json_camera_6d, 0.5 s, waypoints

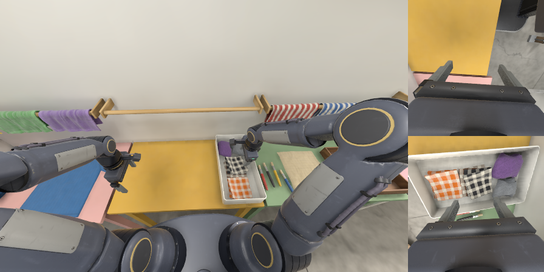R 209 104 711, -1 51 86, -4 -86 51, 82. L -331 182 601, 0 66 75, 3 75 -66, 109. Base. Head -3 49. Camera 803, 0 -66 -75
{"right": {"position": [0.209, 0.104, 0.711], "rotation": [-0.999, 0.032, -0.028, -0.042, -0.858, 0.511], "gripper": 0.082}, "left": {"position": [-0.331, 0.182, 0.601], "rotation": [0.999, -0.029, 0.019, 0.035, 0.748, -0.663], "gripper": 0.109}, "base": [0.000, 0.000, 0.000], "head": [-0.052, 0.849]}

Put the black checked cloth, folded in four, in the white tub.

{"right": {"position": [0.229, 0.138, 0.637], "rotation": [-0.999, 0.032, -0.029, -0.042, -0.855, 0.517], "gripper": 0.107}, "left": {"position": [-0.331, 0.182, 0.601], "rotation": [0.999, -0.030, 0.019, 0.035, 0.749, -0.662], "gripper": 0.109}, "base": [0.000, 0.000, 0.000], "head": [-0.054, 0.849]}
